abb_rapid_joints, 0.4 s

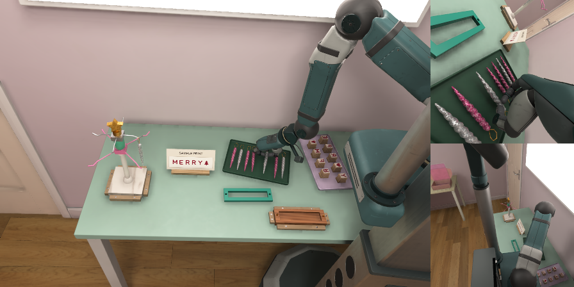R joints -58 58 124 -38 -32, 296 365 20, 30 -13 -95, 12 99 -10, 1, tips 18 34 106, 18 57 107, 6 44 66. Torso joints 740. Base. Camera -490 537 872, 69 2 -72, 9 -99 6
MoveAbsJ [-57.8,58.4,124.3,-37.9,-32.2], vmax, fine, tool0;
g_MoveTo 1.2;
Set_thumb [18.0,34.4,105.8];
Set_index [18.5,57.0,107.5];
Set_middle [6.3,44.3,66.2];
Set_torso [739.7];
Set_base [0.0,0.0,0.0];

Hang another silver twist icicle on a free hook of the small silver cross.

MoveAbsJ [-64.2,49.8,128.1,-37.3,-37.5], vmax, fine, tool0;
g_MoveTo 0.2;
Set_thumb [17.9,37.3,105.1];
Set_index [19.5,55.1,107.5];
Set_middle [6.3,44.0,67.5];
Set_base [-0.1,0.0,0.0];
